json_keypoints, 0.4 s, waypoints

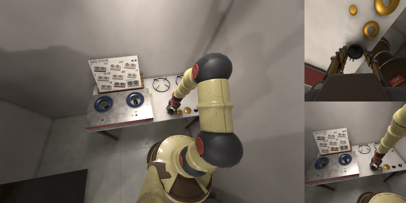R 439 17 52, 0 0 -100, -73 -69 -1, 56. Base. Camera 43 193 956, 48 1 -88, 3 -100 0
{"arm": {"points": [438.8, 16.7, 171.6, 467.1, 43.2, 51.8, 411.6, -9.2, 51.4]}, "base": [0.0, 0.0, 0.000]}

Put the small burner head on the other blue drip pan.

{"arm": {"points": [469.3, 126.8, 251.1, 482.6, 158.2, 131.3, 457.4, 96.1, 130.9]}, "base": [-0.1, 0.2, 0.000]}
